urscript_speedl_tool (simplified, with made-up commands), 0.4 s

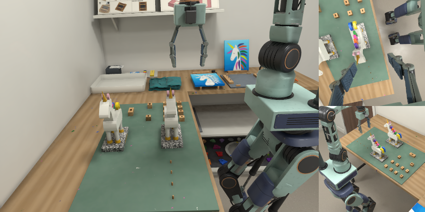R 93 182 759, -1 100 2, 100 1 -1, 85. Base. Camera 547, -2 42 91, 100 4 0

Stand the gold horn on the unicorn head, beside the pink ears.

speedl(in_tool([0.017, 0.094, -0.002, 0.00, 0.00, 0.00]), a=5)
rq_move(97)
set_base([0.000, 0.000, 0.000])
